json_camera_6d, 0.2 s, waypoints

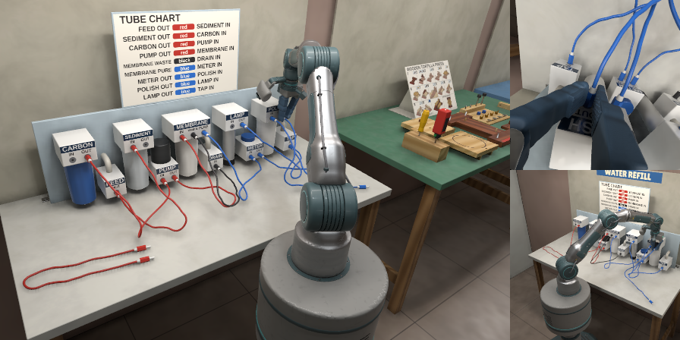R 111 -216 1611, -15 80 58, -80 24 -55, 12. Base. Camera 796, 6 -87 -49
{"arm": {"position": [0.111, -0.216, 1.611], "rotation": [0.578, 0.549, -0.604, -0.802, 0.244, -0.546], "gripper": 0.012}, "base": [0.000, 0.000, 0.000]}

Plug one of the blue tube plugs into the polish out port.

{"arm": {"position": [0.109, -0.217, 1.613], "rotation": [0.577, 0.557, -0.598, -0.802, 0.247, -0.544], "gripper": 0.027}, "base": [0.000, 0.000, 0.000]}
